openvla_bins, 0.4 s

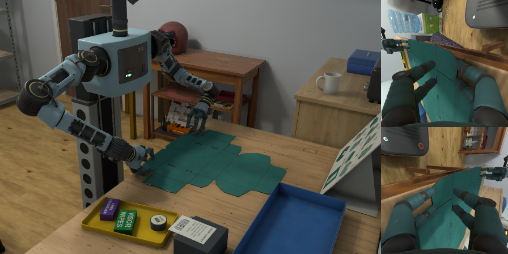R -169 138 1529, 36 30 88, 33 -93 18, 30, tips 19 -23 131, 19 23 131, -19 23 131, -19 -24 131. L 11 9 1819, -39 85 -36, 29 48 83, 31, tips 19 24 131, 19 -23 131, -19 -23 131, -19 24 131. Base. Camera 798, 3 -91 -42

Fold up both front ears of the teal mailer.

133 97 122 165 137 110 65 128 128 129 128 126 128 128 126 128 128 130 128 125 104 108 91 119 146 62 127 126 128 128 131 127 128 131 127 128 125 127 128 128 128
